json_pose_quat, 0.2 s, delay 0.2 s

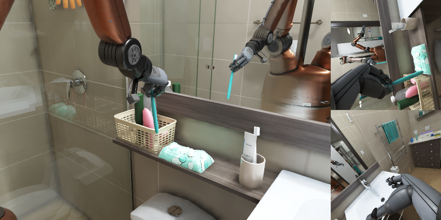R 532 -94 364, 29 90 -34, 90 -38 -22, 81, tips 13 -10 103, 18 89 104, 3 90 105, -11 90 102. L 339 533 283, -16 68 -72, -95 -30 -8, 4, tips 13 -30 104, 17 -46 105, 2 -48 105, -10 -43 103. Camera 301 -182 474, 10 94 -32, 99 -10 0
{"right": {"position": [0.532, -0.094, 0.364], "rotation": [0.392, -0.714, -0.397, -0.423], "gripper": 0.081, "thumb": [0.013, -0.010, 0.103], "index": [0.018, 0.089, 0.104], "middle": [0.003, 0.090, 0.105], "ring": [-0.011, 0.090, 0.102]}, "left": {"position": [0.339, 0.533, 0.283], "rotation": [0.251, -0.757, 0.534, 0.280], "gripper": 0.004, "thumb": [0.013, -0.030, 0.104], "index": [0.017, -0.046, 0.105], "middle": [0.002, -0.048, 0.105], "ring": [-0.010, -0.043, 0.103]}}

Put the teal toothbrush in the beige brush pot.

{"left": {"position": [0.429, 0.486, 0.268], "rotation": [0.268, -0.738, 0.549, 0.288], "gripper": 0.000, "thumb": [0.011, -0.039, 0.101], "index": [0.017, -0.044, 0.104], "middle": [0.003, -0.041, 0.102], "ring": [-0.010, -0.043, 0.102]}}
